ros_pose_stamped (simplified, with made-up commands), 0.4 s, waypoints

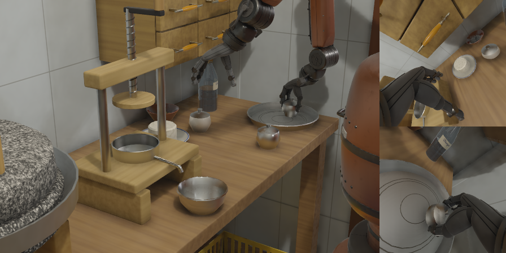R 381 -413 35, 1 0 -100, 82 -57 1, 48, tips 13 11 104, 18 71 105, 4 72 105, -11 66 102. L 535 -11 225, 0 0 -100, -100 0 0, 81, tips 13 10 103, 18 -89 104, 3 -89 105, -11 -90 102. Camera 160 1350 647, 29 -89 -36, -95 -31 -1
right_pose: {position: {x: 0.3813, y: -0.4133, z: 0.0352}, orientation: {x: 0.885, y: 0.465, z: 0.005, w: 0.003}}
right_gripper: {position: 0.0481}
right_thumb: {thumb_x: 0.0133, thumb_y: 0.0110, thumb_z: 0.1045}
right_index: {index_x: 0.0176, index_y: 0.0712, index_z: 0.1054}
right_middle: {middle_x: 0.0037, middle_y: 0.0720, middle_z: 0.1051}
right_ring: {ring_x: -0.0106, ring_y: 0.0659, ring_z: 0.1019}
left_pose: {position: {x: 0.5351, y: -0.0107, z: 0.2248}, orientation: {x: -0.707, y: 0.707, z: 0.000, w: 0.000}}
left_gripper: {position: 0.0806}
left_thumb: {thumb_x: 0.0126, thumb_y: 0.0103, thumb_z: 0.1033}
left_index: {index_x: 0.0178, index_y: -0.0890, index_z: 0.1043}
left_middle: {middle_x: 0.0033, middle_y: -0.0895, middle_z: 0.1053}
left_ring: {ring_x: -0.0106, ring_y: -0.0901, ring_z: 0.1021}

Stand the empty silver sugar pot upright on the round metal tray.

right_pose: {position: {x: 0.3803, y: -0.4134, z: 0.0341}, orientation: {x: 0.885, y: 0.465, z: 0.004, w: 0.002}}
right_gripper: {position: 0.0639}
right_thumb: {thumb_x: 0.0132, thumb_y: -0.0020, thumb_z: 0.1041}
right_index: {index_x: 0.0177, index_y: 0.0830, index_z: 0.1049}
right_middle: {middle_x: 0.0037, middle_y: 0.0832, middle_z: 0.1052}
right_ring: {ring_x: -0.0106, ring_y: 0.0780, ring_z: 0.1019}
left_pose: {position: {x: 0.5351, y: -0.0107, z: 0.2247}, orientation: {x: -0.707, y: 0.707, z: 0.000, w: 0.000}}
